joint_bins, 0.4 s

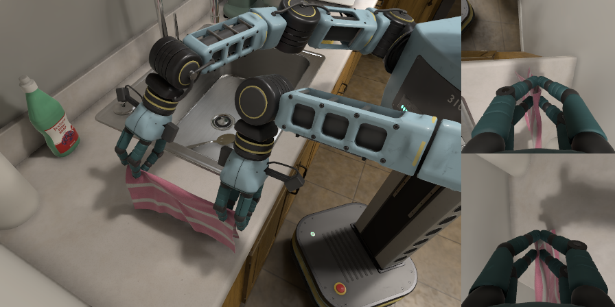R joints 104 7 -100 38 -81 62 -10, 735 -74 306, 53 19 -82, -60 -60 -53, 0, tips 19 -2 130, 19 9 130, -19 8 133, -19 -8 133. L joints 124 8 -119 73 -76 85 101, 577 88 296, 30 30 -91, 64 64 42, 0, tips 18 5 132, 19 -6 133, -19 -12 132, -19 4 132. Torso joints 639. Camera 652 325 775, -18 -61 -77, -96 29 0

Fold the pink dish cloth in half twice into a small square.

118 125 133 123 126 94 132 0 128 128 128 128 128 128 128 128 128 128 128 128 122 131 125 112 125 126 111 0 128 128 128 128 128 128 128 128 128 128 128 128 128
